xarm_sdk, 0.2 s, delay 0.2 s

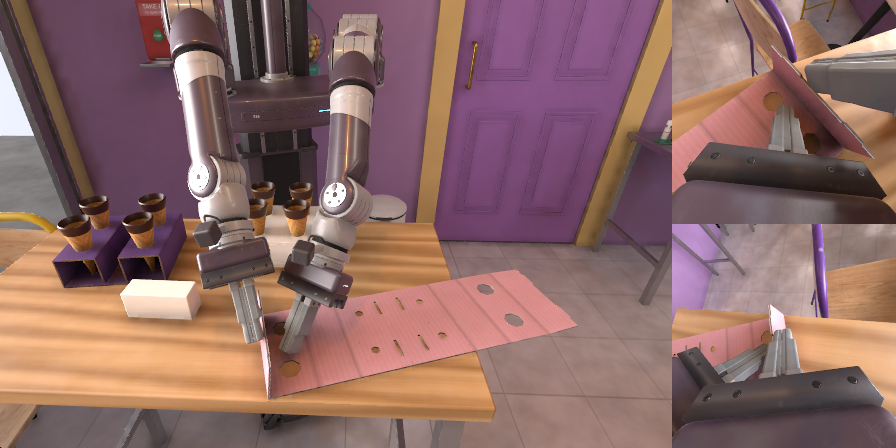R 639 -201 912, 66 4 -75, -8 -99 -13, 0. L 636 -149 871, 38 -52 -77, -81 -58 0, 0. Base. Camera 1040 -222 1307, -82 29 -50, 34 94 0
right.set_servo_cartesian([638.7, -200.7, 912.4, -170.3, -40.2, -11.1])
right.set_gripper_position(0)
left.set_servo_cartesian([636.2, -149.5, 870.8, -179.9, -40.1, -54.3])
left.set_gripper_position(0)
base.move(0.0, 0.0, 0.0)

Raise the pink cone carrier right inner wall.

right.set_servo_cartesian([636.4, -256.3, 900.0, -160.8, -38.9, -16.8])
right.set_gripper_position(45)
left.set_servo_cartesian([635.5, -147.2, 877.3, -180.1, -39.6, -54.3])
base.move(0.1, 0.1, 0.0)
